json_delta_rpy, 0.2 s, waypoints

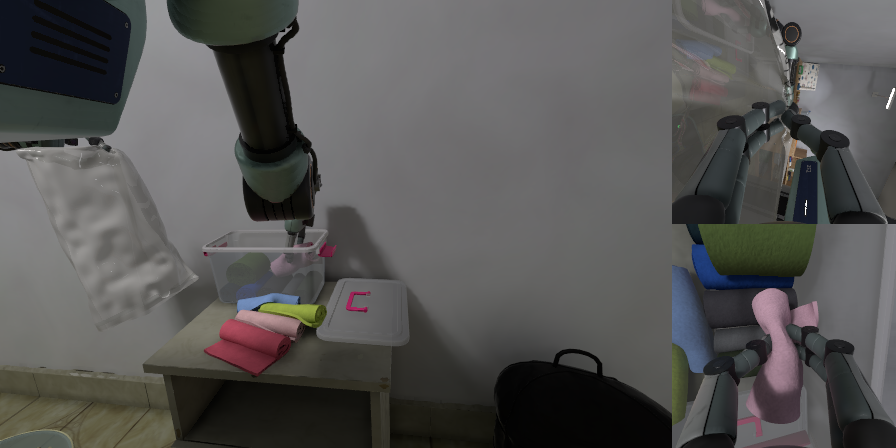R 662 -180 103, 26 22 -94, 96 -19 23, 10, tips 0 -16 146, 12 9 148, -12 13 147. L 481 154 402, -2 -97 -25, -1 -25 97, 0, tips 0 5 147, 12 -6 148, -12 -6 148. Base. Camera -198 -315 388, 97 1 -23, 0 -100 -6

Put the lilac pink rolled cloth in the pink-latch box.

{"right": {"position": {"x": 0.3, "y": -0.5, "z": -23.5}, "rotation": {"roll": -3.0, "pitch": -0.1, "yaw": -0.7}, "grip": 0.00, "thumb": {"thumb_x": 0.0, "thumb_y": 12.3, "thumb_z": -4.9}, "index": {"index_x": 0.0, "index_y": -11.8, "index_z": -5.1}, "middle": {"middle_x": 0.0, "middle_y": -8.3, "middle_z": -3.2}}, "left": {"position": {"x": -0.1, "y": -0.2, "z": 0.2}, "thumb": {"thumb_x": 0.0, "thumb_y": -20.2, "thumb_z": -10.8}, "index": {"index_x": 0.0, "index_y": 15.0, "index_z": -7.1}, "middle": {"middle_x": 0.0, "middle_y": 16.0, "middle_z": -7.8}}}
